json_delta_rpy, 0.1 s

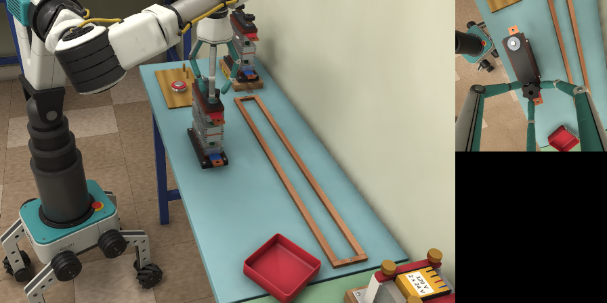R 300 -464 216, 0 0 -100, 35 -94 0, 43, tips 0 -28 199, 24 14 199, -24 14 199. Camera -305 -1292 828, 49 62 -61, 80 -60 4

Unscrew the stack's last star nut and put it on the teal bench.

{"arm": {"rotation": {"roll": 0.0, "pitch": 0.1, "yaw": -12.3}, "grip": 0.26}}
